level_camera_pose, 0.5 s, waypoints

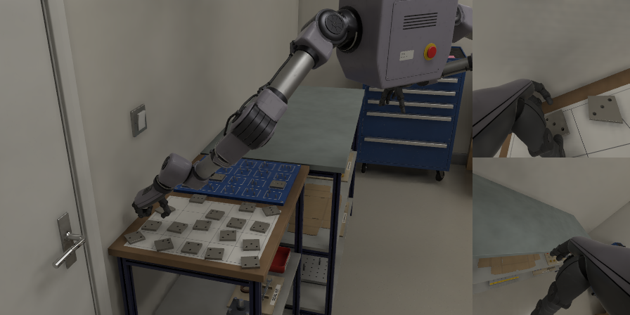R 634 613 1913, 0 100 0, -47 0 88, 96, tips 15 -12 123, 26 105 124, 5 106 125, -16 106 122, -40 102 103. L -284 774 1332, 4 99 15, 99 -2 -11, 37, tips 15 -10 115, 24 -82 116, 5 -43 74, -11 -40 66, -27 -38 59. Base. Camera 809, -1 40 92, 100 2 0
R658653728500600500453500588096t500500500i500500500m500500500r500500500l500500500 L429694583504599515599498489037t500500500i500500500m500500500r500500500l500500500 B500500500

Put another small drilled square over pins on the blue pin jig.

R659653728500600500453500588096 L428697581504599515599498489037
